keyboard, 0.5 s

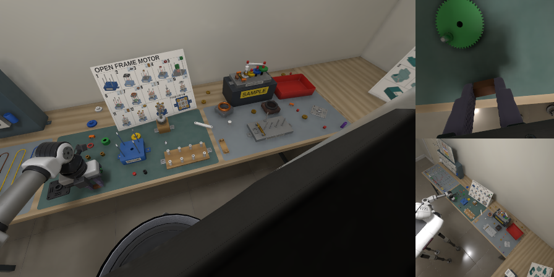R -430 637 269, 0 100 0, 91 0 41, 25. Base. Head -30 52. Camera 665, 0 79 61, 100 0 0

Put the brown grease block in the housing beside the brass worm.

> d122 r24 w52 e15 x25
